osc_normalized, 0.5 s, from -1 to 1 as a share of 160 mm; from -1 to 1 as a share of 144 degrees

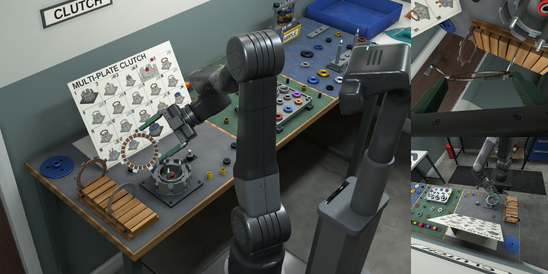R 473 -12 1036, 41 73 -54, -83 7 -55, 97. Base. Camera -395 713 1945, 53 -58 -62, -73 -69 2

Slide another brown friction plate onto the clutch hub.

[-0.285, -0.285, -0.126, 0.162, 0.111, -0.166, -0.45, 0.000, 0.000, 0.000]
